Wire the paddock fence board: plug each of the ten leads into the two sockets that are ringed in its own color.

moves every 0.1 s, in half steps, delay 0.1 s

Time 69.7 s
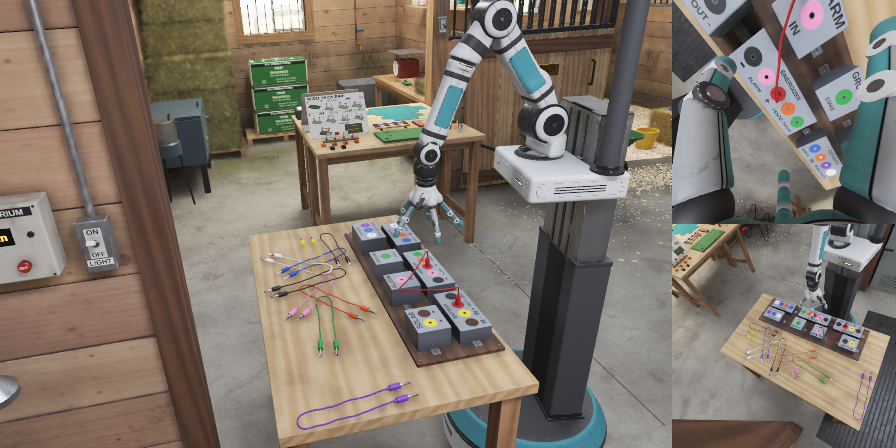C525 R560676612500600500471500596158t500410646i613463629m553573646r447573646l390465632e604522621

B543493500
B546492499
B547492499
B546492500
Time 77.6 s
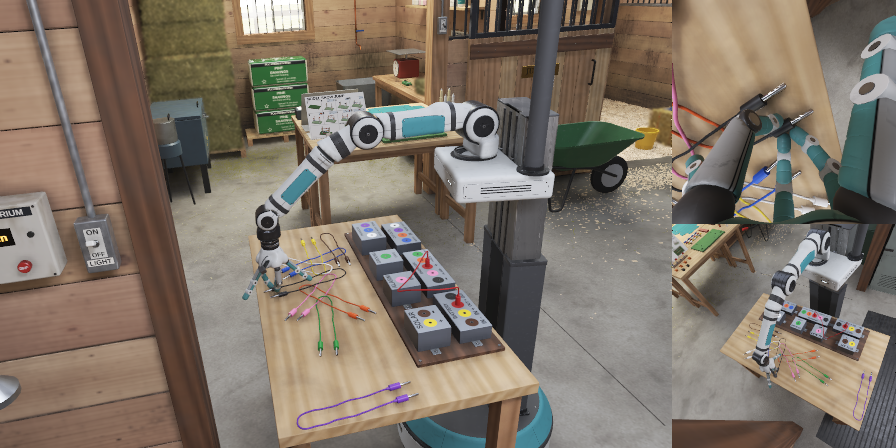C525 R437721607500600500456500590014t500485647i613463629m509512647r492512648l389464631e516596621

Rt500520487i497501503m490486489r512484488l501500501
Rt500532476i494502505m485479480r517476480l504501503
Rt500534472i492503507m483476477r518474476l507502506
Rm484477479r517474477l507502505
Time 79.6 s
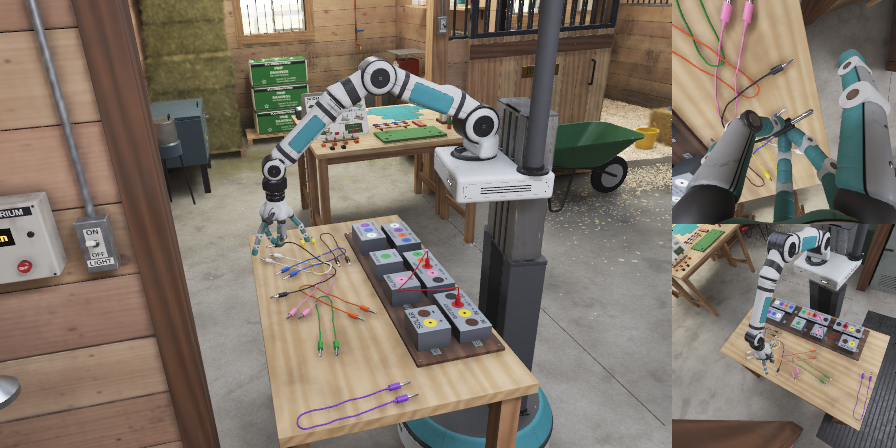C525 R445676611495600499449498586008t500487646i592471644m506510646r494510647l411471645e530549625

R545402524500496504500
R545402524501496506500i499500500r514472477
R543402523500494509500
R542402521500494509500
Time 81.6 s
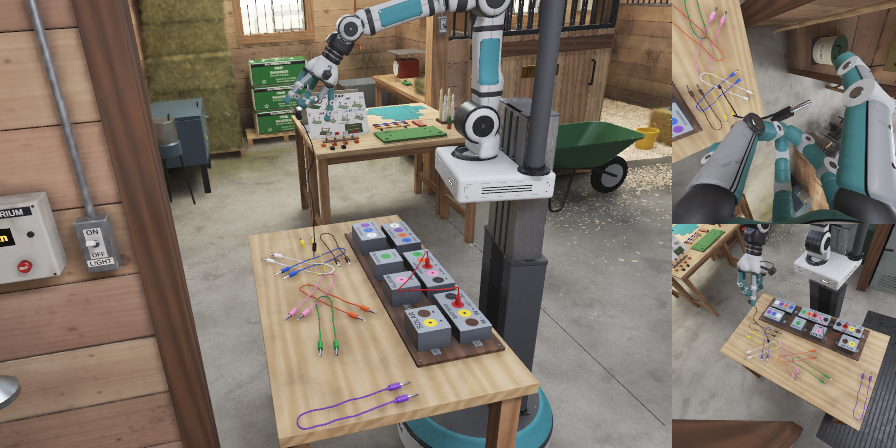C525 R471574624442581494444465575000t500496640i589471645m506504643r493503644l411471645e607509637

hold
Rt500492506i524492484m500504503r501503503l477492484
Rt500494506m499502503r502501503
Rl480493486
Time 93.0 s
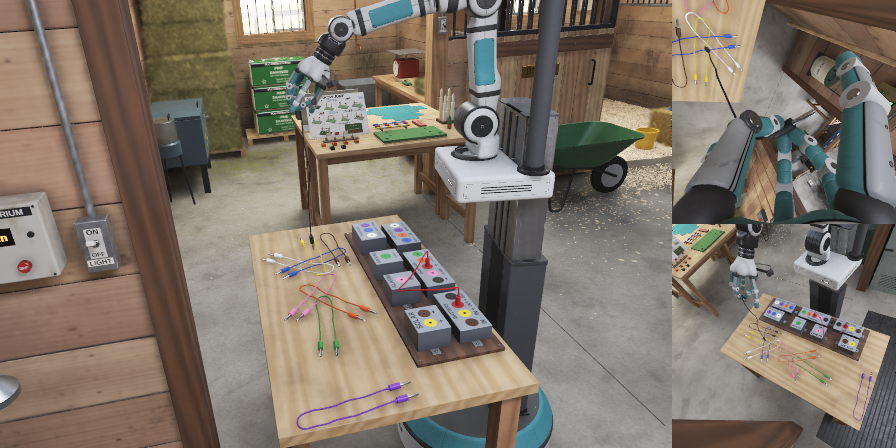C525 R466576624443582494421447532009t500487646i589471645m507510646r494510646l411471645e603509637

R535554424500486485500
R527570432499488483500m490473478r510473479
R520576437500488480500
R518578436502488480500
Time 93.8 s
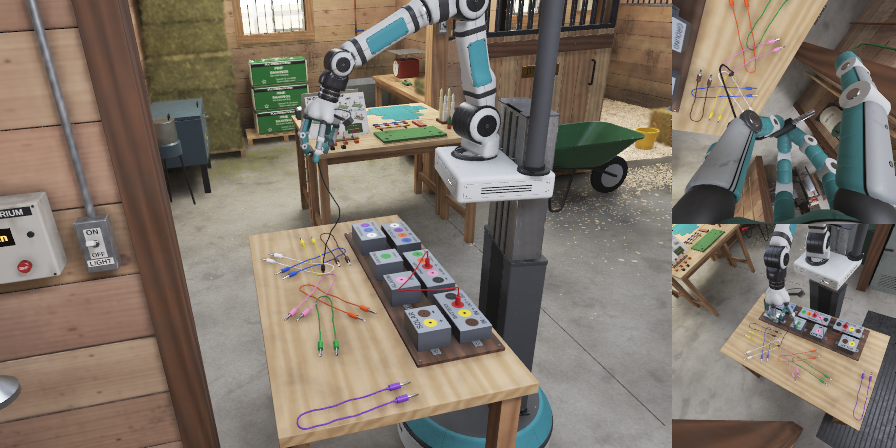C525 R477604593466593489407468516009t500487646i589471645m507510646r494510646l411471645e589510632

R521530408500484491500
R522530405501484493500
R522534405501484493500m490473479r509473480
R521538408501486493500
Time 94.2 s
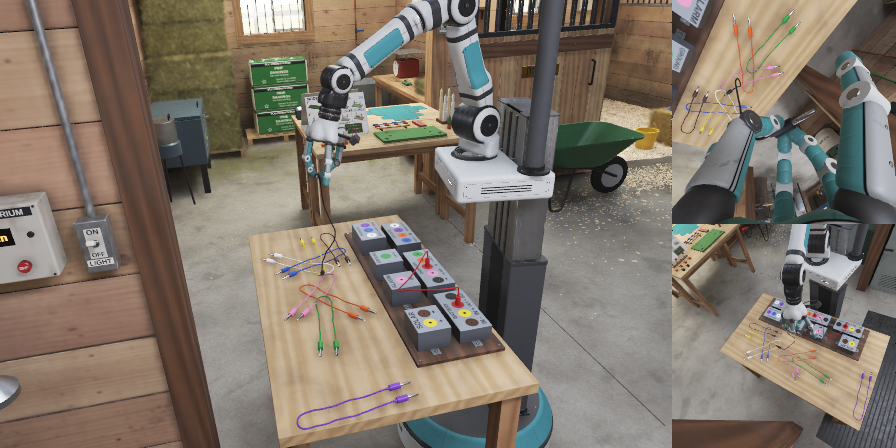C525 R481614570475596487403475502009t500487646i589471645m507510646r494510646l411471645e578514622

R520542411501486493500
R519548413501486493500
R520554415503488492500
R519558418503490492500
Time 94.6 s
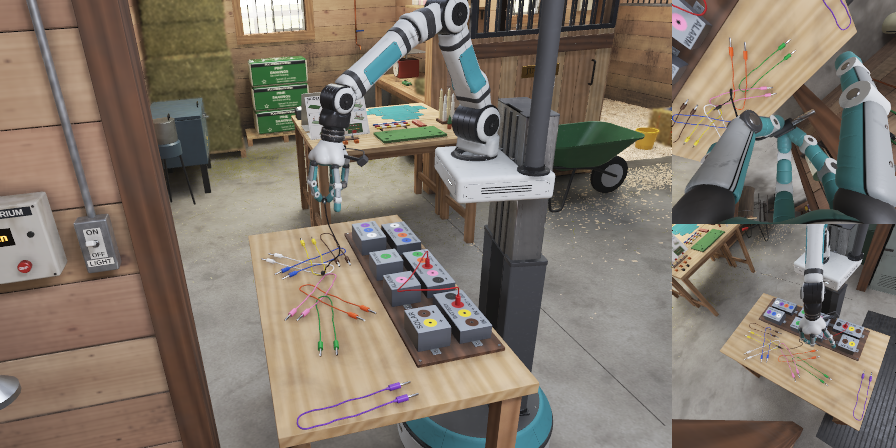C525 R485625550482598487402481492009t500487646i589471645m507510646r493510646l411471645e570520611

R518562420503490492500
R518566425503492492500
R517570429504492494500
R516574432504492494500
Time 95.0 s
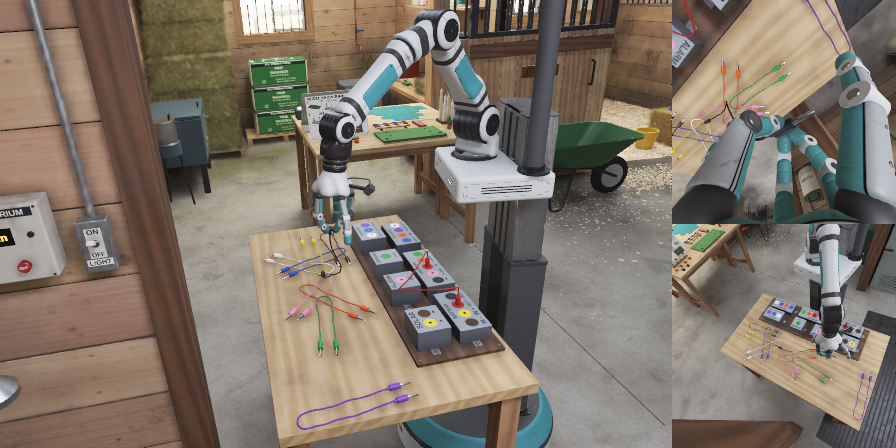C525 R489637534489599490402487486009t500487646i589471645m507510646r493510646l411471645e563527601

R516578436504494494500
R514582442504496494500m491473479r508473480
R513584444505496496500
R513586449503496497500
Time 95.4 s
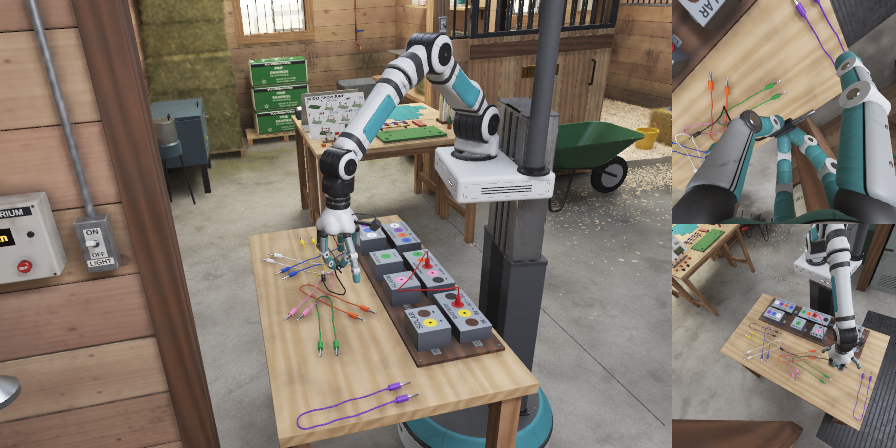C525 R492655519494600494402493481009t500487646i589471645m507510646r493510646l411471645e557541588

R512590453503498497500
R510592458503498497500
R510594463503498497500
R508596468503500497500
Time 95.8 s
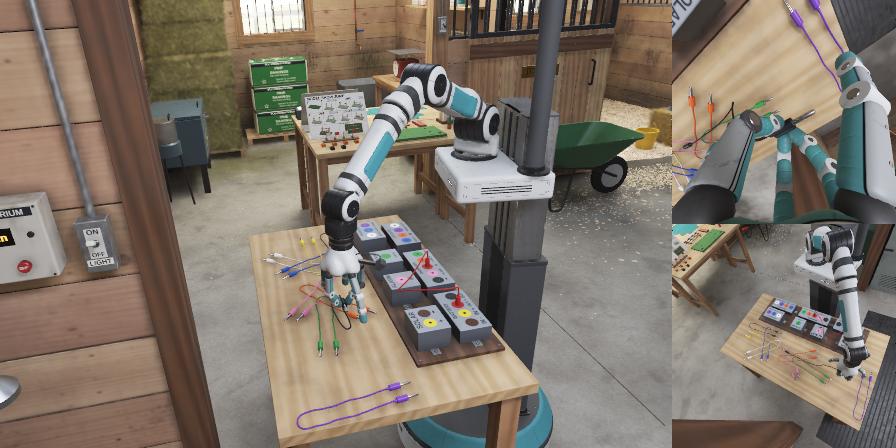C525 R494678507498600498402497478009t500487646i589471645m507510646r493510646l411471645e551563574

R508598473
R506600478502502499500
R506598484
R504592489500502500500m492473480
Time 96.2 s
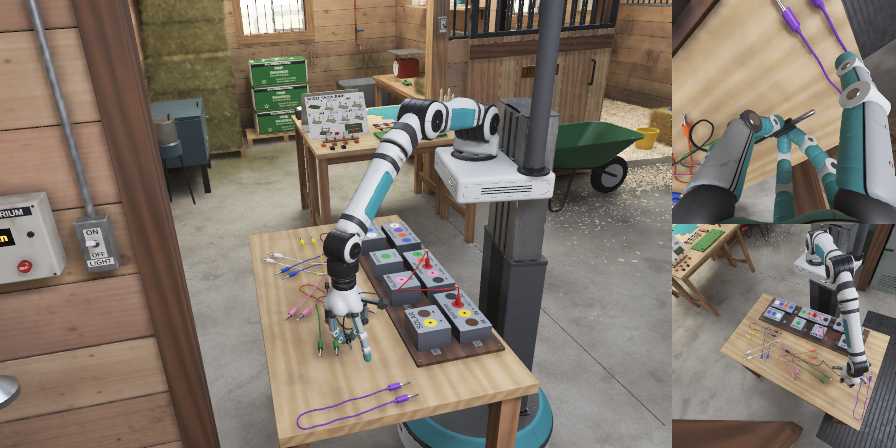C525 R495698501500600500402500479009t500487646i589471645m507510646r493510646l411471645e549580569

R504580494
R504558498
R503538501
R503522501r507473481
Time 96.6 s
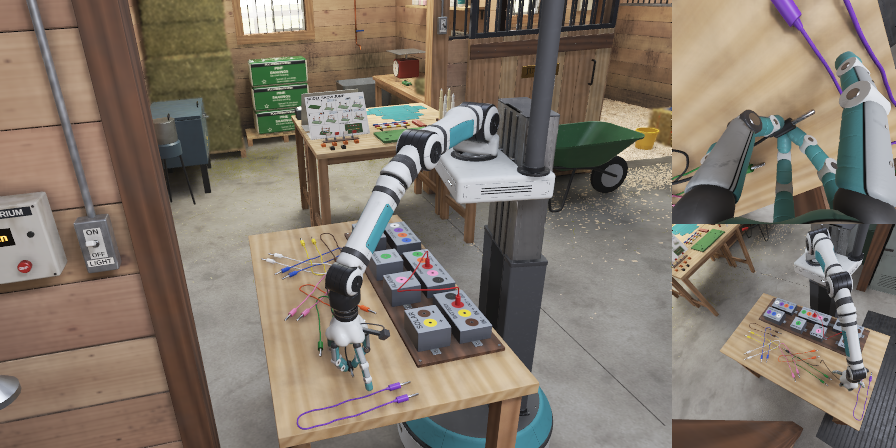C525 R496716500500600501402500480009t500487646i589471645m507510646r493510646l411471645e549597567

R503516503
hold
hold
hold
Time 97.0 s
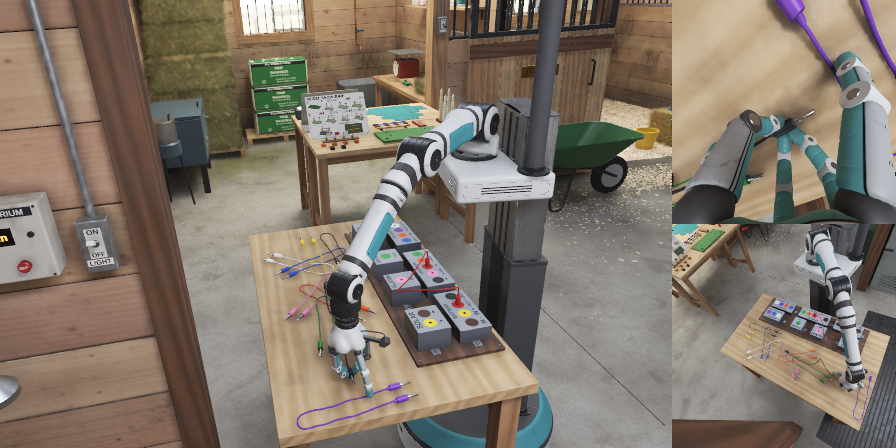C525 R496720499500600500402500480009t500487646i589471645m507510646r493510646l411471645e549601567

hold
hold
hold
R501496502
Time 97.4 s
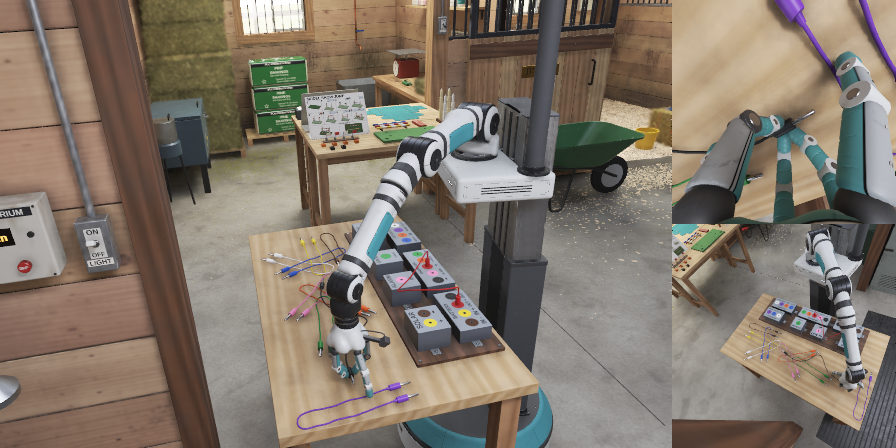C525 R496720499500600500402500480009t500487646i589471645m507510646r493510646l411471645e549601567

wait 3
Rt500518489m494487492r506487492
Rt500499500m500499500r500499500
Rm501500500r499500500
Rm501500500r499500500
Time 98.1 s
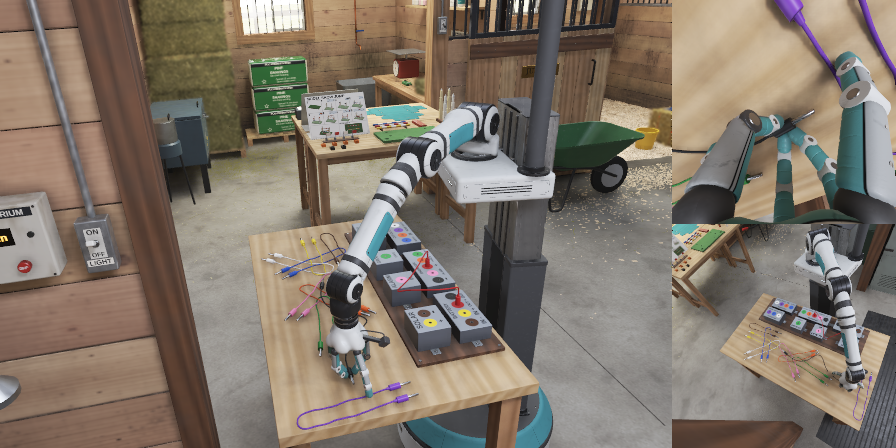C525 R496720499500600500402500480012t500484647i589471645m507511646r493510646l411471645e549601567

Rt500501499m501501499r499501499
Rt500500499
Rt500496499i502500499m503504499r496504499l498499499
Rt500491499i512496493m506508500r493509500l488496494
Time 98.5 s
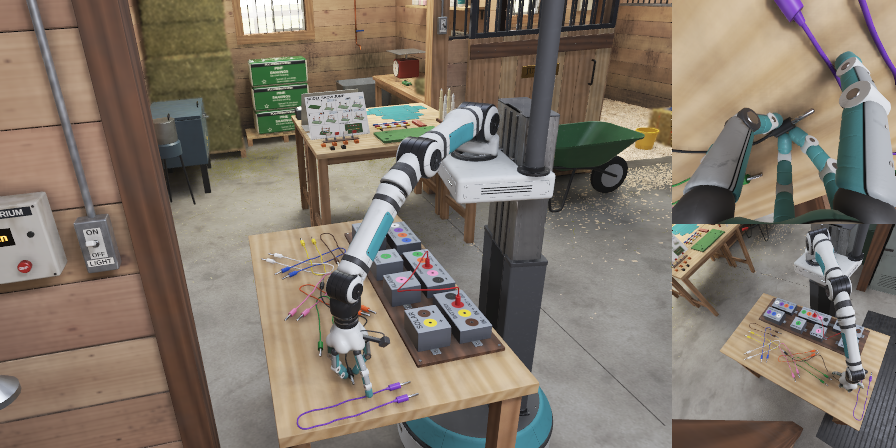C525 R496720499500600500402500480014t500483647i589471645m508512646r493512646l411471645e549601567

Rt500488500i516495490m508510501r491511501l487496492
Ri516495490m507509501r493510501l487496492
Ri512496491r496506501l488496491
Ri509497493l490497492
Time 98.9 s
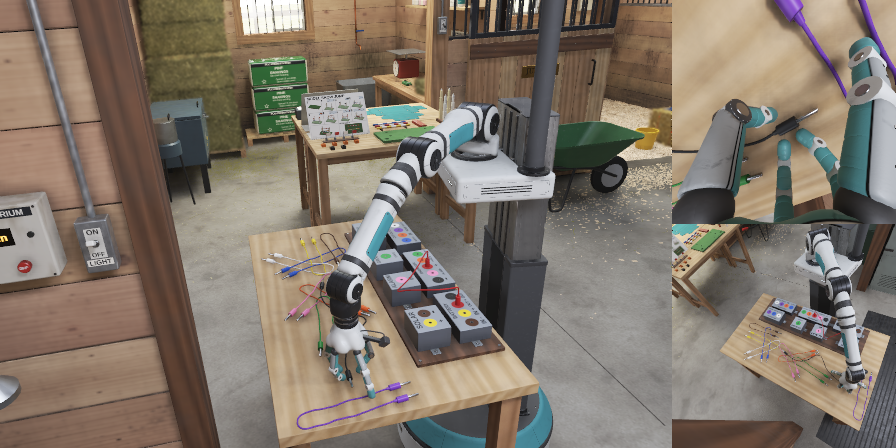C525 R496720499500600500402500480039t500472646i606466636m516522646r484522646l398467637e549601567

Rl492497493
hold
R503492501i503499497
R503484501
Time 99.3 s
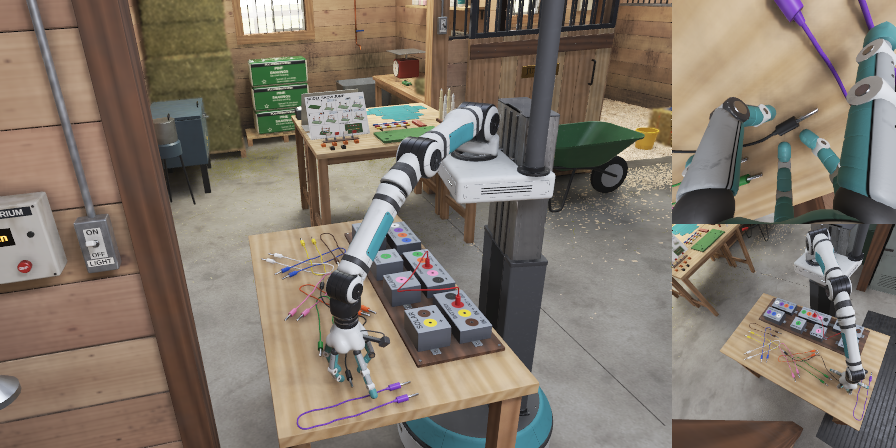C525 R496720499500600500402500480042t500471646i611464631m517523646r483524647l389464630e549601567

R503464503l499500499
R502434504i503499497
R501414502
R503408503
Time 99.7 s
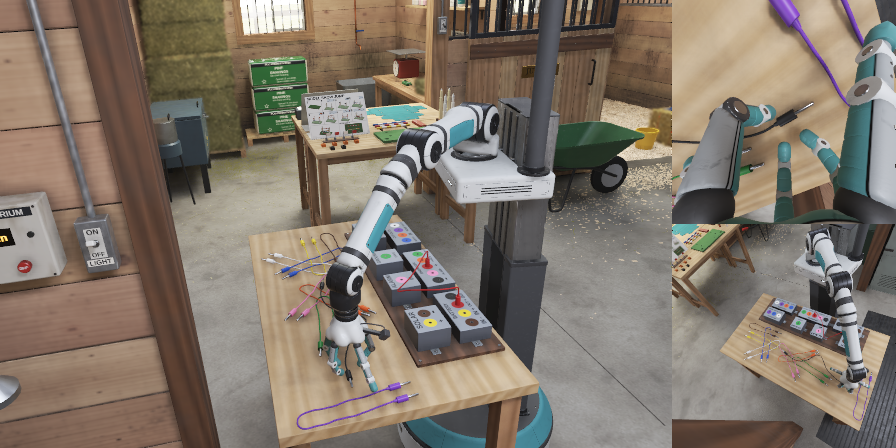C525 R496712499500600500402500480042t500471646i610464631m517523646r483524647l388463629e549593567

R503430503
R503466503
R502492504
R501498502
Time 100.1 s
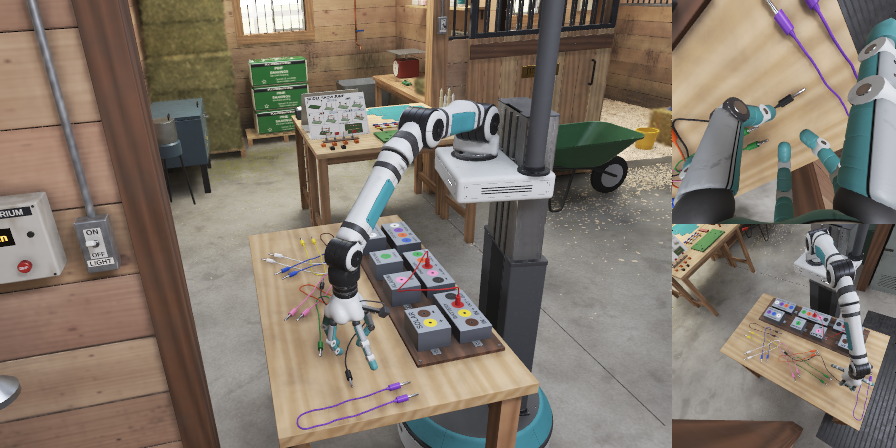C525 R496698499500600500402500480042t500471646i612464630m517523646r483524647l387463629e550582568

hold
hold
Ri501500499l500500501
Rt500504502i491504508m500500502r500499502l508503508
Rt500526499i466513522m498498505r502498505l538516524
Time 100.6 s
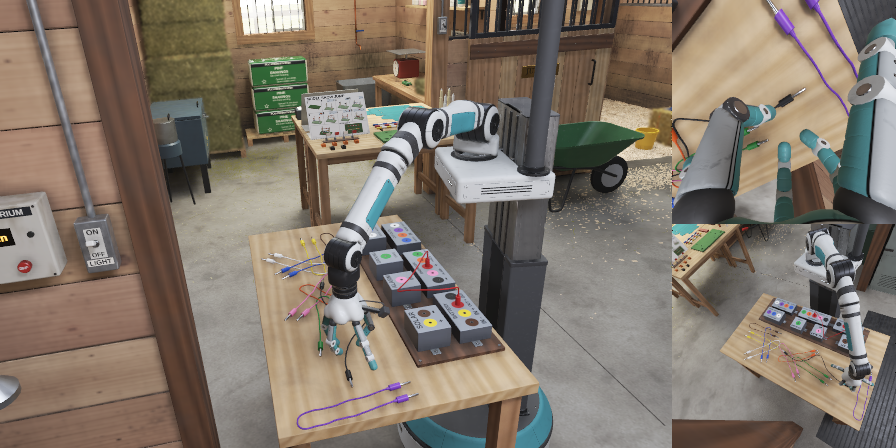C525 R496699499500600500402500480042t500471646i611464631m517523646r483524647l387463629e550582568

Rt500545490i439523526m497498508r504498508l566527528
Rt500546484i429527518m500501507r502502507l573530520
Ri449520508m497497503r504498503l549520506
Ri471511500m497496500r504496500l522509500
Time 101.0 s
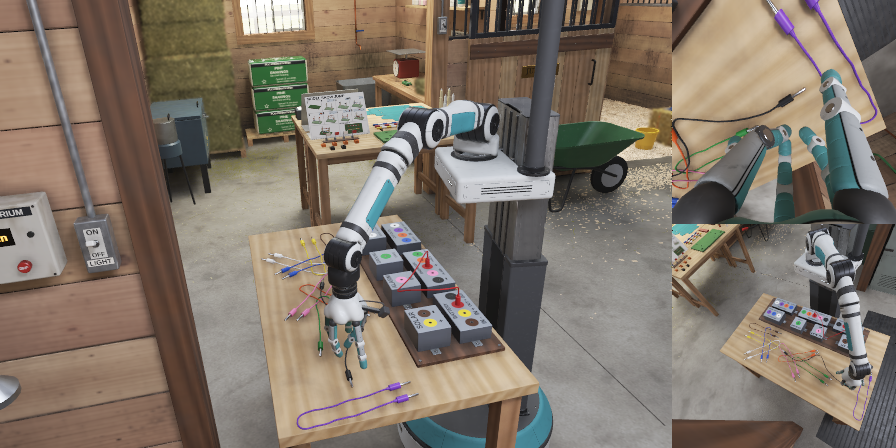C525 R496699499500600500402500480034t500515638i551487658m517524655r485525655l453490658e550582568

Rt500506496i488504499m498498500l508503499
Rt500500501i487503496m498498498r503496497l513503495
Rt500494505i486502485m498496486r502495486l510500485
Rt500481513i489500466m499497468r499497468l508497467
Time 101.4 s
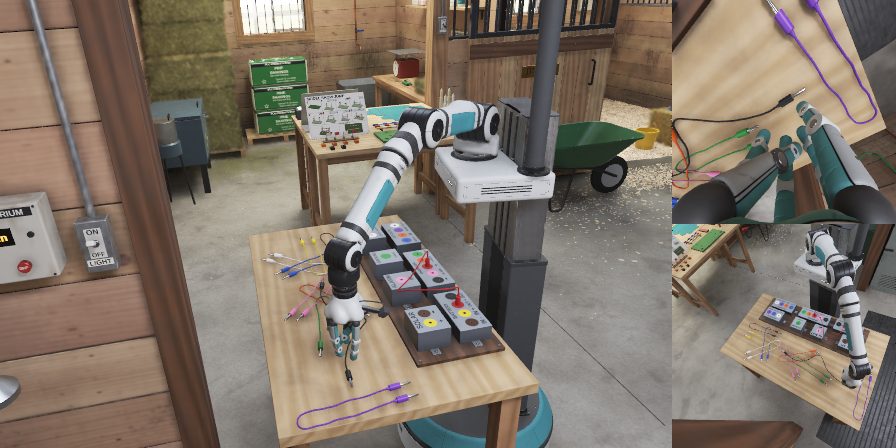C525 R496699499500600500402500480032t500523632i531494656m514521655r489521654l472497656e550582568

Rt500477514i501496458m503503459r494504459l495493458
Rt500483510i508495467m504507467r495507466l491493467
Rt500490505r498507481
Rt500496501m503504496r498504497l496498494
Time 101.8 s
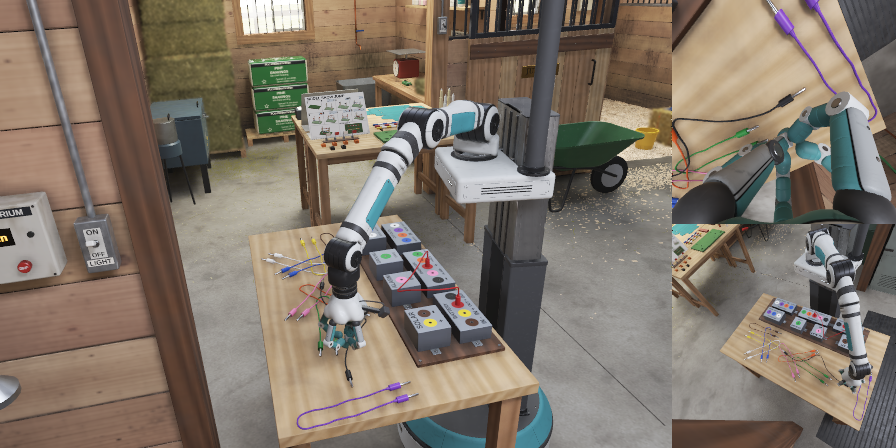C525 R496699499500600500402500480017t500504646i521493615m514518615r486518615l479494615e550582568

Ri502499498m501502498r499502498l497499498
hold
R502496504503492512500m500500498
R502494506505482522500
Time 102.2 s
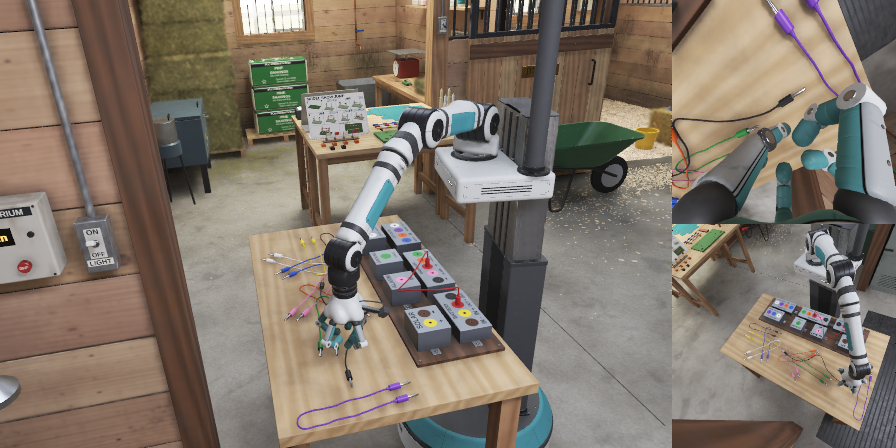C525 R496699499500600500402500480020t500500646i525492609m516522609r484522609l475491608e550582568

R506496508505476526500
R504500509503474527500
R504502509502474525500
R503502507501474523500
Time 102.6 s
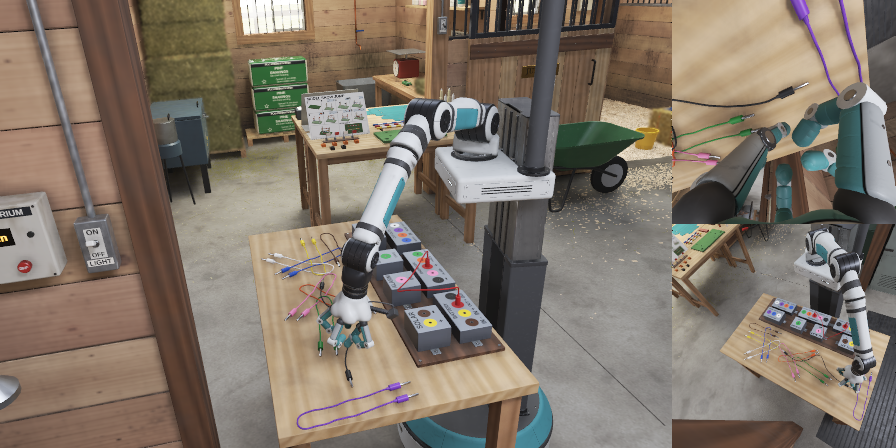C525 R495699501479598501410481461020t500500647i526491609m516522608r484522608l474491608e555574567

R503502507501472522500
R504502509500470520500
R501502508497468519500
R501504508496468517500
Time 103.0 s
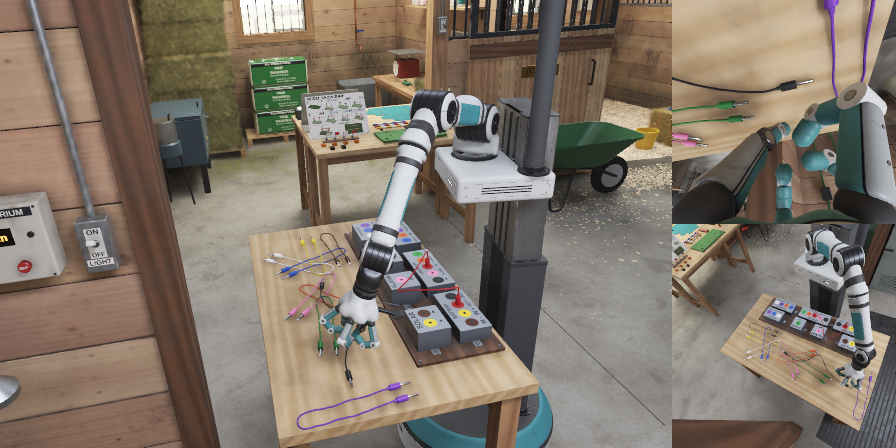C525 R495699502465593495424468443020t500500647i526491609m516522608r484522608l474491608e558569567

R501504508495466513500
R501504508493466509500
R502506510494466507500
R500506509493466503500
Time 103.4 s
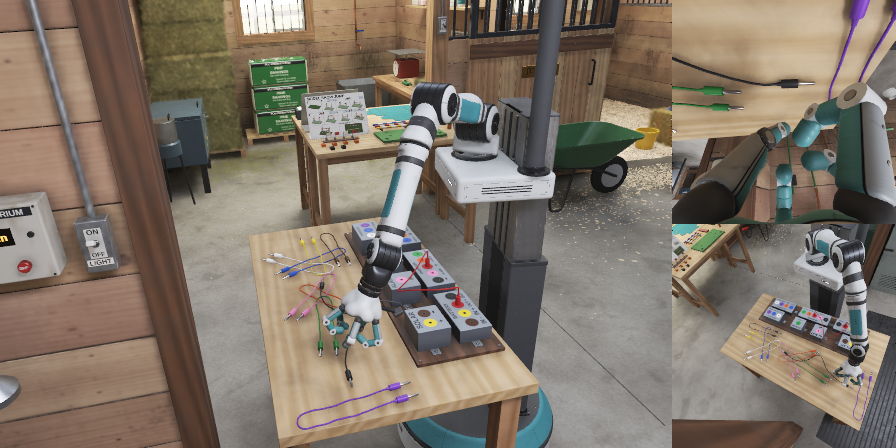C525 R495701502459589481444460427020t500500647i526491609m516522608r484522608l474491608e557566569

R500506509490466502500
R500506509489466500500
R501506508490466498500
R501504506489468496500
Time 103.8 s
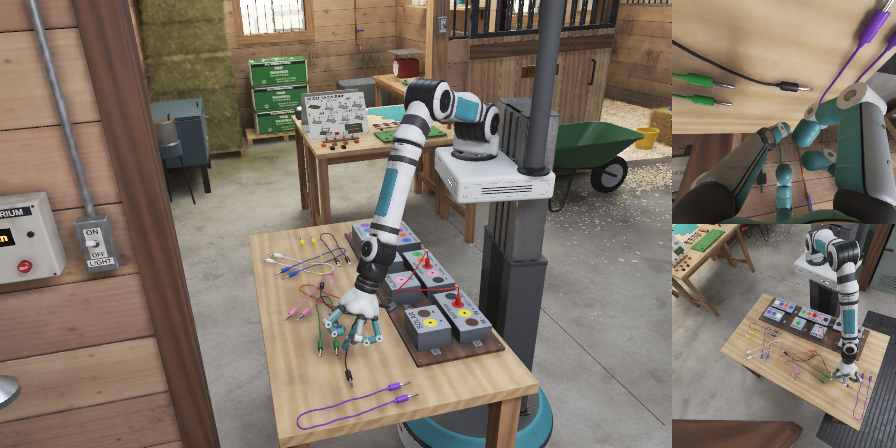C525 R494703503466587466465454418020t500500647i526491609m516522608r484522608l474491608e552565573

R501506508491468493500
R501506508492468492500
R501508508494466492500
R500506504494466492500
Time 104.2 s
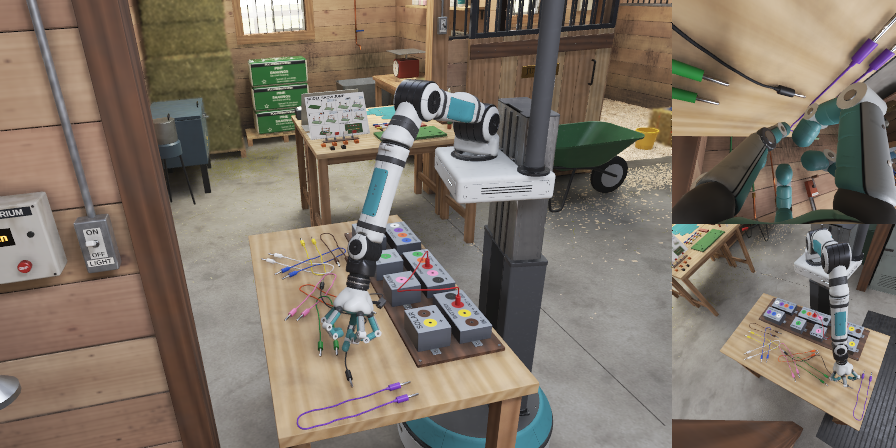C525 R495704504478586455481450415020t500500647i526491609m516522608r484522608l474491608e548566576

R500506504494466492500
R500506504496464491500
R499506503499464492500
R499506503499466494500
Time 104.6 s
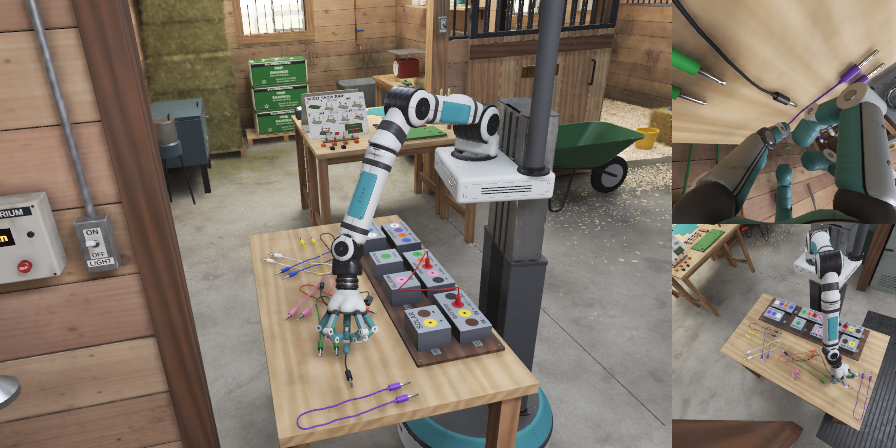C525 R495706504497585448500448415020t500500647i526491609m516522608r484522608l474491608e542571579

R501502502500476496500
hold
R502496504500498500500
R503498503
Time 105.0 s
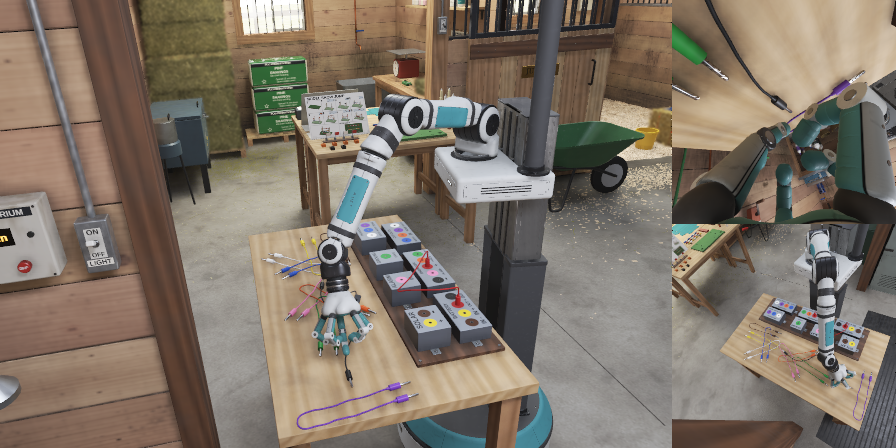C525 R495707504509586449513448416020t500500647i526491609m516522608r484522608l474491608e539576580

Rt500502498
Rt500518483
Rt500520481
Rt500518480
